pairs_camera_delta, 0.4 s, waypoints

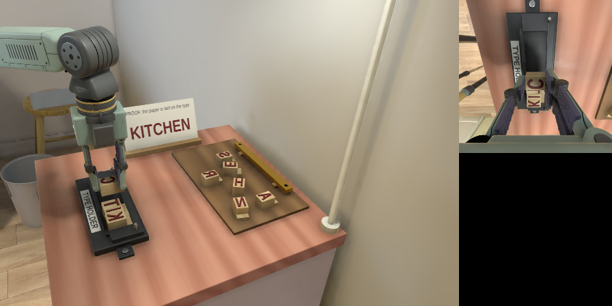R -234 49 694, -6 85 53, 89 -19 41, 33. Base. Camera 495, 6 -85 -52

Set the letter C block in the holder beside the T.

position x=-3 y=+11 z=+4 rotation rx=-0.2 ry=-1.1 rz=-0.3 grip=-6 | base forward=+0 left=+0 turn_left=+0.0
